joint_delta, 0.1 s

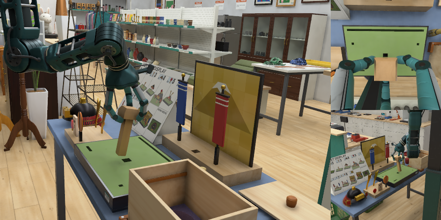R joints 58 -2 113 50 -110 86, 319 -190 945, 20 -4 -98, -62 -77 -10, 47, tips 0 -35 152, 30 17 151, -23 13 151. Torso joints 813. Base. Camera -171 -951 1208, 61 75 -26, 78 -62 5

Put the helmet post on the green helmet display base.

R503496503501502495485t501515495i485481492m500498500 B500500500
